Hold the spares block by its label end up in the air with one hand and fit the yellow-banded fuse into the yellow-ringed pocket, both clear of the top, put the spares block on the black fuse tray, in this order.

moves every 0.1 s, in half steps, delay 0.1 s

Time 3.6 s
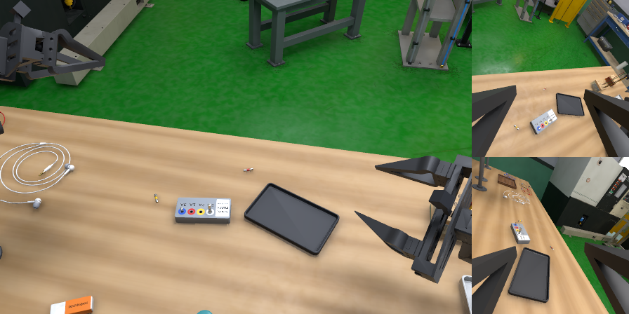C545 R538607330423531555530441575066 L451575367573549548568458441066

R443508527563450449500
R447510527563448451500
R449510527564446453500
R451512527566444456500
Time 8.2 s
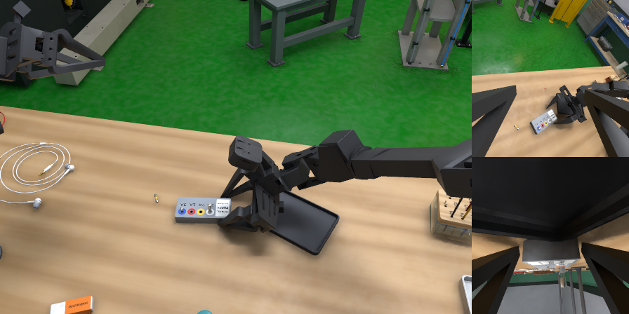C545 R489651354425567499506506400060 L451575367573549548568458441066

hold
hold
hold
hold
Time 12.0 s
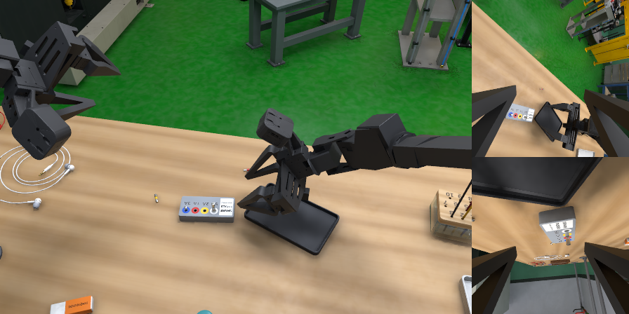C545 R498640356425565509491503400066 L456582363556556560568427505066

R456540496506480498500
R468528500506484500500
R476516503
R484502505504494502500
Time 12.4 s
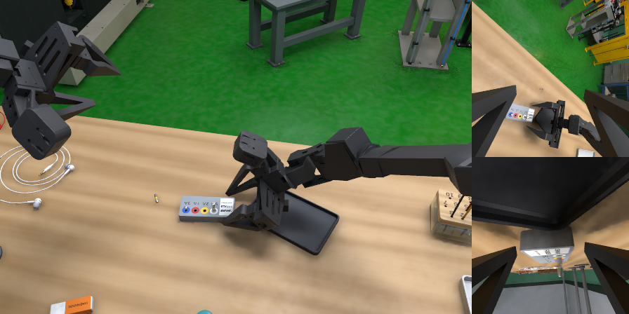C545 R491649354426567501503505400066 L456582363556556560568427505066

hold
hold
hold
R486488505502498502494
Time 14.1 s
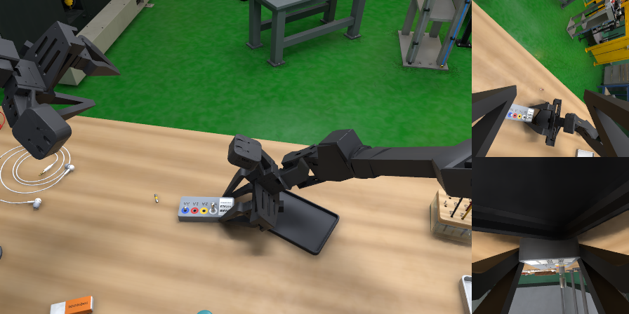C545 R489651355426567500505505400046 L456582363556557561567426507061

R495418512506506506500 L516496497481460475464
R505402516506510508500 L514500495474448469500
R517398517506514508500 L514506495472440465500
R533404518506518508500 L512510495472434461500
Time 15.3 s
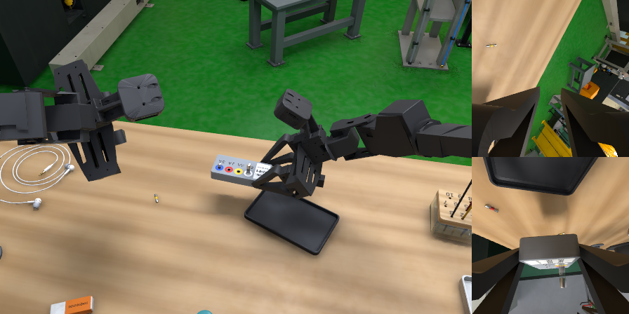C545 R506631360425564514483502402046 L460598360517564575467432566020

R549436515504520508500 L508536498494428454500
R539438514504518508500 L510540495495426452500
R527442513504516508500 L510544493497426452500
R514448507506512506500 L510546493499426452500
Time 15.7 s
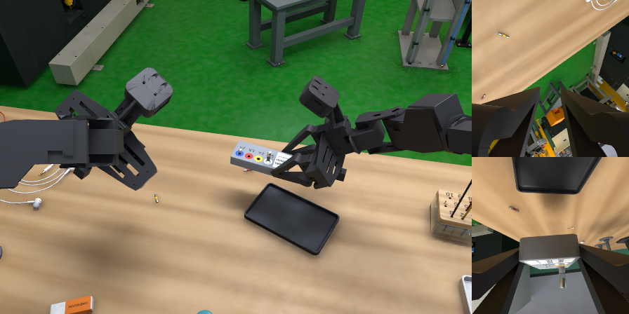C545 R514626362425563521473500404046 L460607359502565576426450545020

R504454504506508506500 L508550494501428452500
L508554496503428452500
L506558500506428454500
R496468504 L504558502508432456500
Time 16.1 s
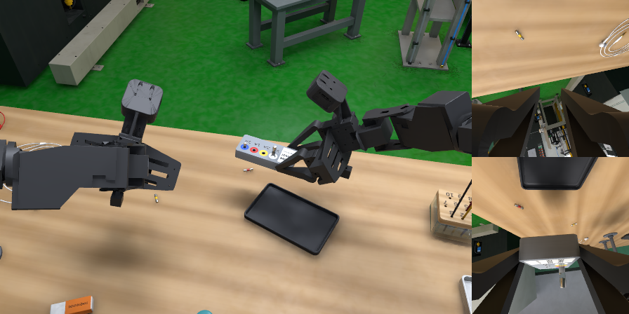C545 R515624362426562524470500405046 L461618359487567573404473508020

R496470506 L502556506510438459500
L505552512510452467500
L505546518509468477500
L503536518
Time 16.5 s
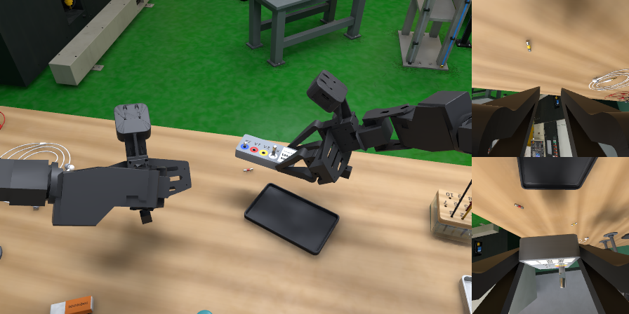C545 R515624362425562524469500405046 L460629359477567570404494474020

L501524514
L503510510502498496500
hold
hold
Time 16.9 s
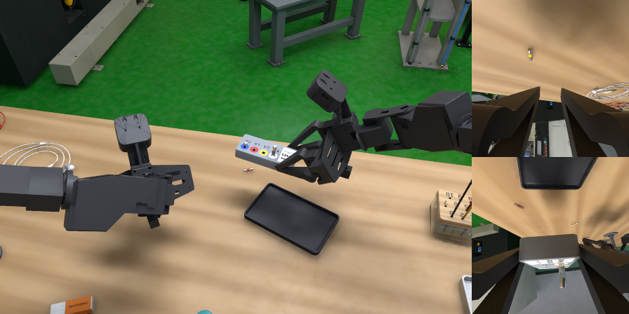C545 R515624362425562524469500405046 L460635360475567570405497469020

hold
hold
L510498507502502498496
L519506511502504496500
L529516516504506494500
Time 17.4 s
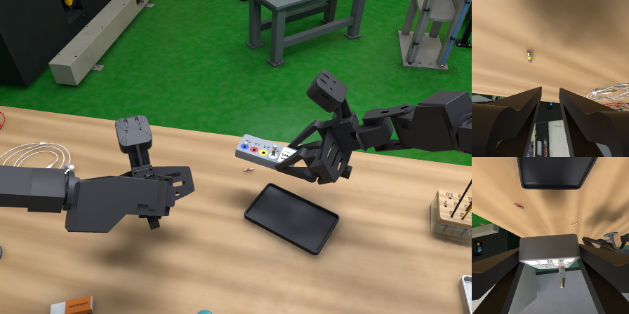C545 R515624362425562524469500405046 L460636360475567570405496469016

L537520522504508492500
L535524522504508492500
L531526520504508492500
L523520517504506492500
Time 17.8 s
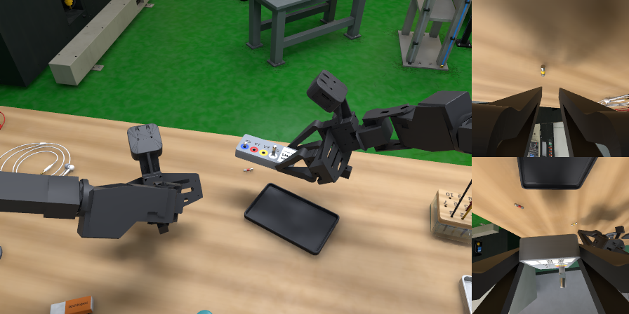C545 R515624362425562524469500405046 L464642362479567571404498473016

L519510513504506494500
L515500509
hold
hold
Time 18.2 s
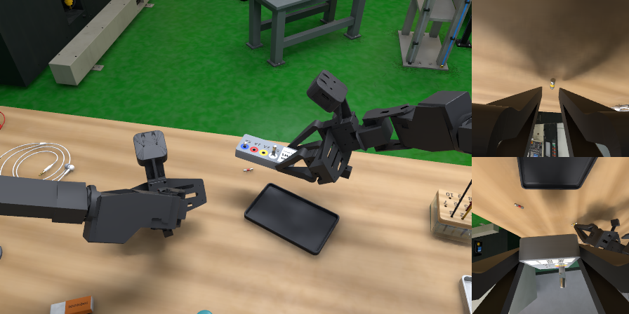C545 R515624362425562524469500405046 L466645364482567572403499476016

hold
hold
L504480508503500490497
L503474510505500486500
L501470512505500484500
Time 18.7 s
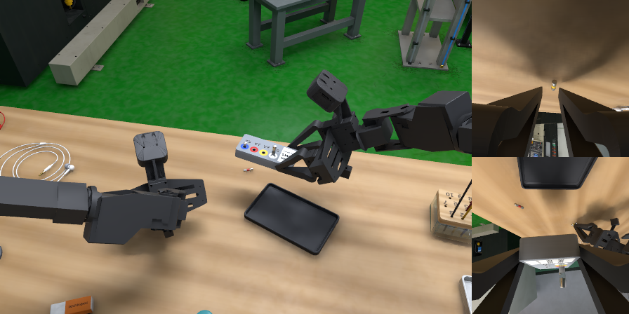C545 R515624362425562524469500405046 L466646364483567572403501476013

L501462512
L503474510
L502492506504500494500
L502498504502500498500
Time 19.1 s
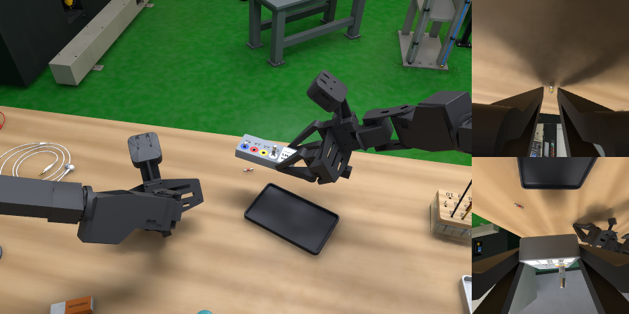C545 R515624362425562524469500405046 L465647365485567573403504476013

hold
hold
hold
L504482498
L508472494
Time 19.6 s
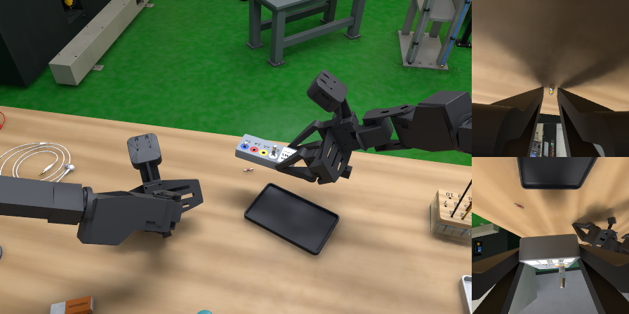C545 R515624362425562524469500405046 L465647365485567573403505476013

L508470492
L512470493
L514476495
L516484499
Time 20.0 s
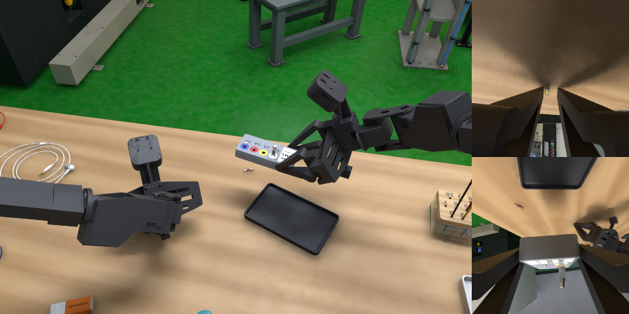C545 R515624362425562524469500405046 L465647363483567572403502475013

hold
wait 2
L506486504
L502486504
hold
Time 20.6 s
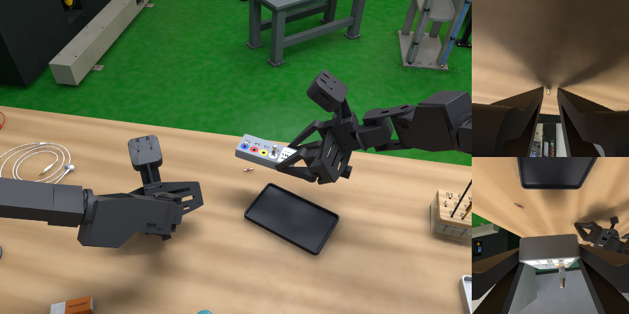C545 R515624362425562524469500405046 L465647363484567572403503475013

hold
hold
L502472506
L505462510
L505466512
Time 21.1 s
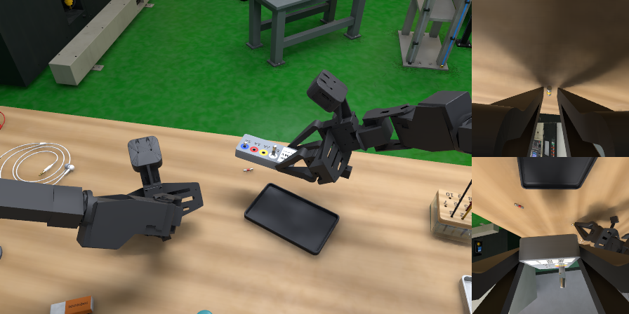C545 R515624362425562524469500405046 L465647363484566573403503476014

L507474514502500494500
L509480512
L511484509
hold
hold
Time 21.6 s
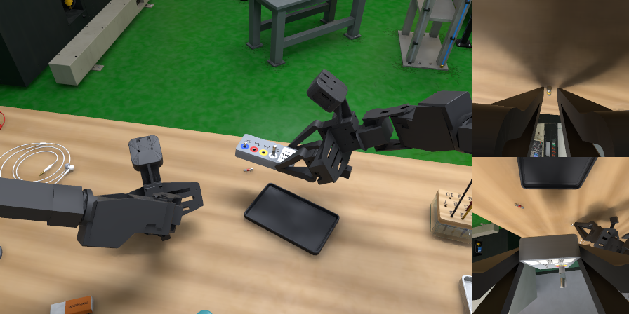C545 R515624362425562524469500405046 L465647363484567573403502477013

hold
L506474508
L504466508
L505470510
L505476510
L507482512
L507484510
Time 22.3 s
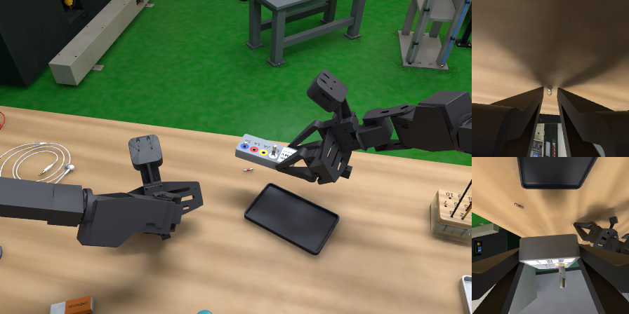C545 R515624362425562524469500405046 L465647364484567573403502477013

L508486508
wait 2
L504478504
L502470500502500496487
hold
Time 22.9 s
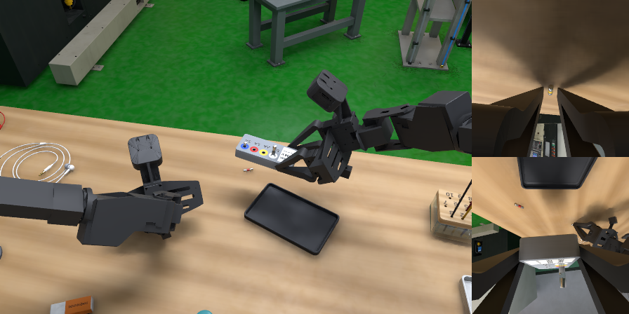C545 R515624362425562524469500405046 L465647364485567573403503476013

hold
L502468500
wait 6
R496470504 L506446502504500492500
R494468502508500502500 L510422501504502492500
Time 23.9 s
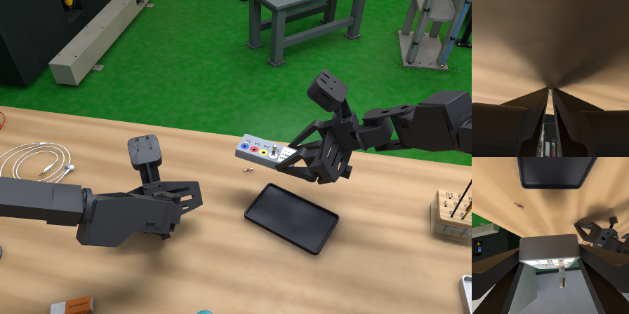C545 R515624362425562524469500405046 L465647364484567573403503476004

R494466502510500501500 L516392499502512498500
R494466502512500499500 L522372495500524508500
R496464502 L532362492497544520500
R498464500512498499500 L538360490496562532500
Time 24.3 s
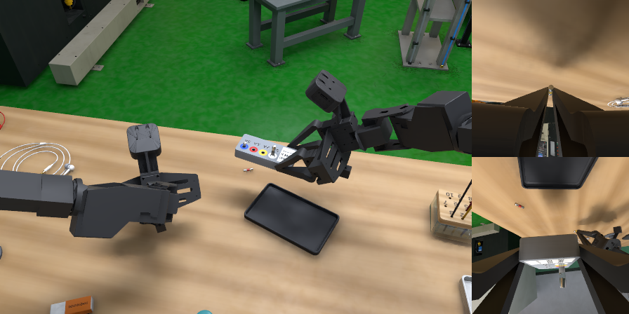C545 R515624362426563525469501405046 L465640364485567573402498482004

R498464500512498499500 L542368492494574540500
R498464502 L544376494496578544500
R496464502514500501500 L546386496498580544500
R496462502514500501500 L548392493502580544500
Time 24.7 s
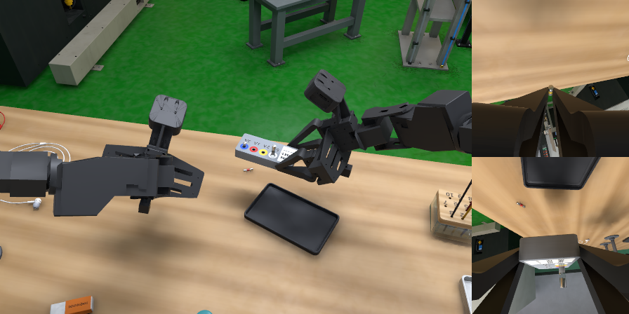C545 R515623362427563526470504405046 L470625362495568573407470522004

R496462502514500501500 L548398493504582544500
R496460502512500501500 L548400493506582546500
R496462502512500499500 L546404494508582546500
R498464502512500499500 L544406496512580543500
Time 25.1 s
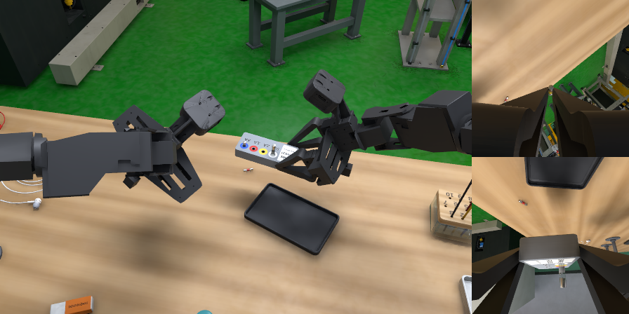C545 R515622362428563528470508405046 L476616361506570571443444560004

R498464502512500499500 L542408498514580541500
R498464502512500501500 L538410498516580541500
R498464502512500501500 L538412498518580543500
R496464502512500501500 L538414498522582543500
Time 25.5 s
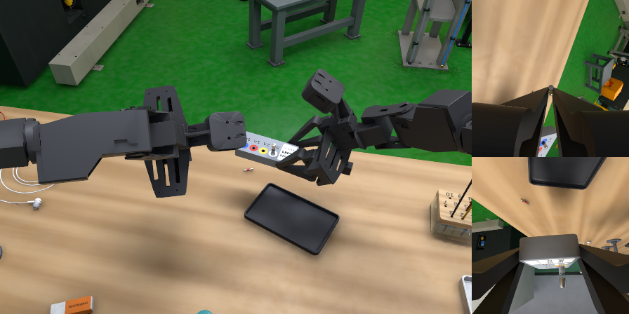C545 R515622362429564529471511405046 L482609360517571569497431572004

R496464502512500501500 L540418498524582541500
R496464502512500499500 L540428498526582541500
R498464502 L542438498526580541500
R498464502510500501500 L542452500528580543500
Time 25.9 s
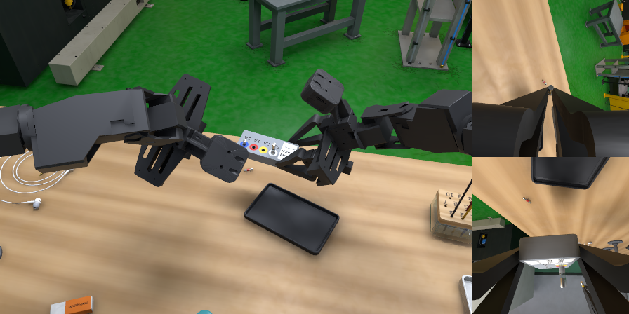C545 R515621362430564531471514405046 L488604360527571565552432552004

L544464500530580544500
L544476500532580544500
L544474500534582542500
L544468500538582540500
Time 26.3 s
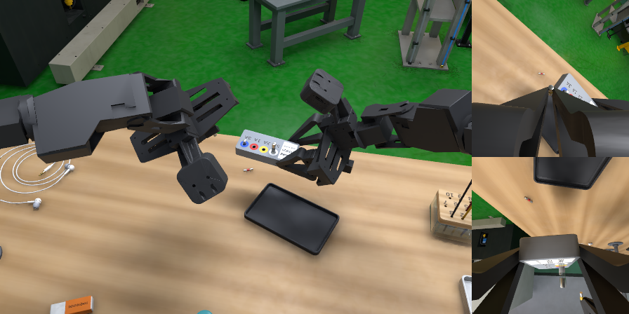C545 R515621362430564532471515405046 L495601359537570561585449508004

R496468502 L546466502540580538500
R496470504 L544468502542578536500
L542472502540574532500
L538476504538570528500
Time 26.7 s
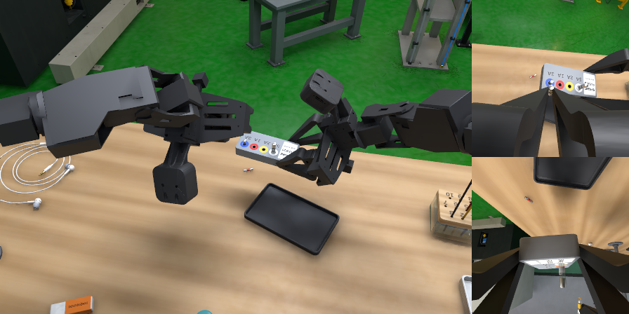C545 R515621362430564532471515405046 L501600359546569556587478456004

L534480506533558522500
L530482506529546514500
L527486509518530507500
L522490507
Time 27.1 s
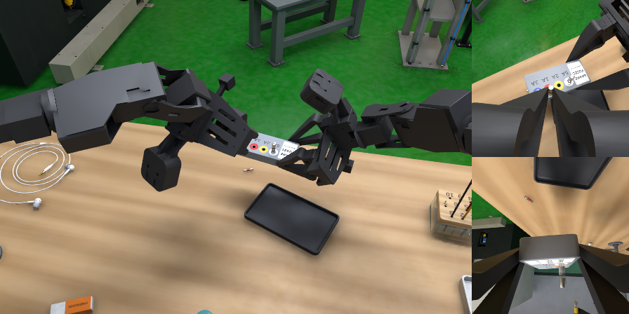C545 R515621362430564532471516405046 L506600359553568551566504425004

L516486507
L510482507504502494500
hold
hold
